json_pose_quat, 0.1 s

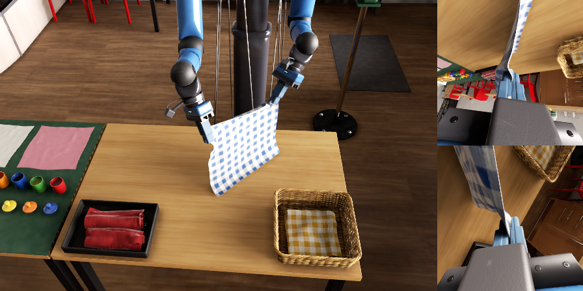R 599 -51 291, 32 37 -87, 55 67 49, 6. L 358 141 280, 46 -41 -79, 64 77 -3, 2. Base. Camera 1448 169 1156, -68 -15 -72, -18 98 -3
{"right": {"position": [0.599, -0.051, 0.291], "rotation": [0.089, 0.327, 0.910, 0.237], "gripper": 0.006}, "left": {"position": [0.358, 0.141, 0.280], "rotation": [0.299, 0.317, 0.892, -0.122], "gripper": 0.002}, "base": [0.000, 0.000, 0.000]}

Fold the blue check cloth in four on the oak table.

{"right": {"position": [0.587, -0.067, 0.278], "rotation": [0.082, 0.329, 0.912, 0.232], "gripper": 0.004}, "left": {"position": [0.345, 0.126, 0.268], "rotation": [0.295, 0.314, 0.893, -0.131], "gripper": 0.000}}
